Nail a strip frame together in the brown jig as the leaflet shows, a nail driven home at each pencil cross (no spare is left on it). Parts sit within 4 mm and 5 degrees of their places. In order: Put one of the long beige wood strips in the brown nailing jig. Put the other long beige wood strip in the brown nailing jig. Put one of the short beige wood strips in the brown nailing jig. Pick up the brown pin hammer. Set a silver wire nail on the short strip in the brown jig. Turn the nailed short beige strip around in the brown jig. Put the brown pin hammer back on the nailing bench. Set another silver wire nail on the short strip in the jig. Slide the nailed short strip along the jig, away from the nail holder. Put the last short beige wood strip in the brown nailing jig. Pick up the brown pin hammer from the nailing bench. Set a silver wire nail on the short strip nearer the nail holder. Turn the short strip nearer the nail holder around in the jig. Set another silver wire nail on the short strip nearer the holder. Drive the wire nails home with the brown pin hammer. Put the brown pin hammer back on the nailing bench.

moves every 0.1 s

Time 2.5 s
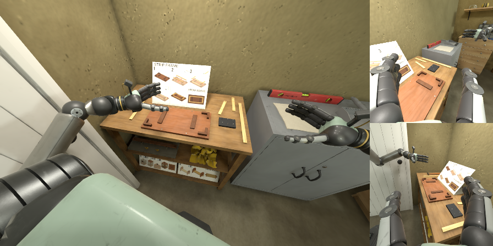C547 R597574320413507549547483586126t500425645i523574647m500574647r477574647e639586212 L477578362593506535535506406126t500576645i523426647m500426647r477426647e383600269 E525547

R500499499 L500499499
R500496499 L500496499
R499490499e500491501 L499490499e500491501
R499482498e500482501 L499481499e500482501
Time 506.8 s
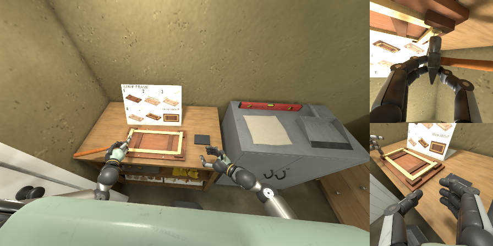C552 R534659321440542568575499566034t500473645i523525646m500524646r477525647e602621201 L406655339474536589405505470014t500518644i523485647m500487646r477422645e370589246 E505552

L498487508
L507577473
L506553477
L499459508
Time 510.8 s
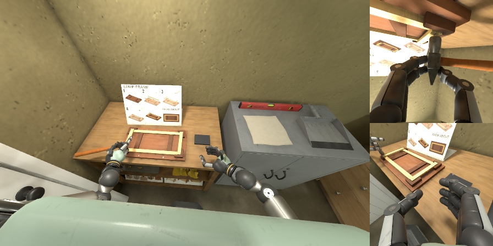C552 R534659321440542568575499566034t500473645i523525646m500524646r477525647e602621201 L407659337475534591404504472014t500518644i523486647m500487646r477422645e371592245 E505552

L495449522
L503536490
L508586468
L504516488
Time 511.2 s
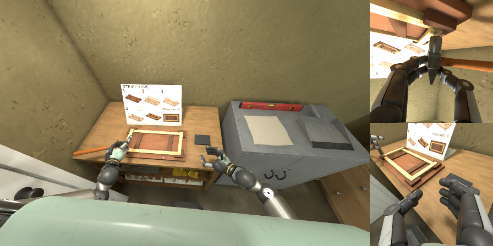C552 R534659320440542568575500566034t500473645i523525646m500524646r477525647e603621199 L407661337474531591404506471014t500518644i523485647m500487646r477422645e373594243 E505552

L498442515
L494440525
L501516497e505509501
L508585469e528553488
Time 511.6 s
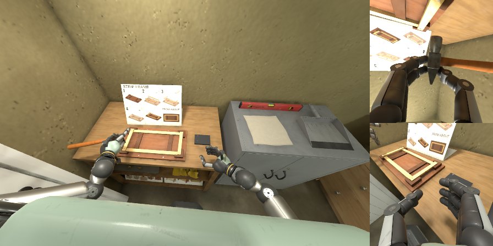C552 R534659320440543568575500566034t500473645i523525646m500524646r477525647e603621199 L406652340475535590404504471014t500518644i523486647m500487646r477422645e369587244 E505552

L505534483e513524494
L499452510e483466509
L495432526
L499496505
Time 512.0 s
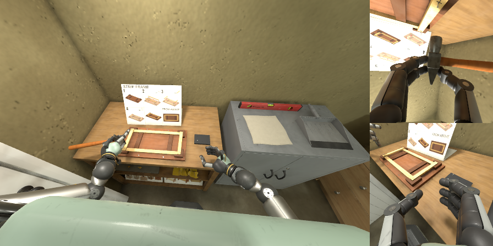C552 R534659321440542568575499566034t500473645i523525646m500524646r477525647e603621200 L406646342475534591404504472014t500518644i523486647m500487646r477422645e367583247 E505552

L507579472
L507553476
L499462507
L495428526
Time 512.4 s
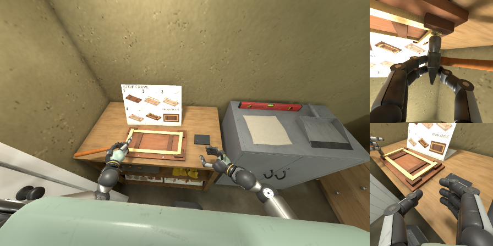C552 R534659321440542568575499566034t500473645i523525646m500524646r477525647e602621201 L406656338475534591404504472014t500518644i523485647m500487646r477422645e370590245 E505552

L498479512e494487507
L506567477e522542491
L507566473
L500478502
